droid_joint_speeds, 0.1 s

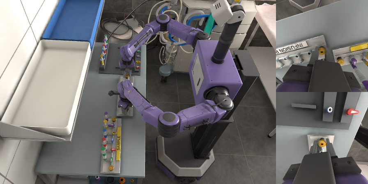R joints 93 44 79 95 -60 -97 158, 529 -187 46, 0 0 -100, -98 -22 0, 28. L joints 97 30 73 91 -56 -92 -120, 528 105 47, 0 0 -100, 44 90 0, 24. Torso joints 767. Camera 496 864 1159, -3 -63 -78, -100 0 4

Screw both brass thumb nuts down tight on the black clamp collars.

[0.01, 0.01, 0.00, 0.03, -0.01, 0.00, 0.01, 0.65, 0.00, 0.02, 0.01, 0.03, -0.01, -0.01, 0.02, 0.59, 0.001]
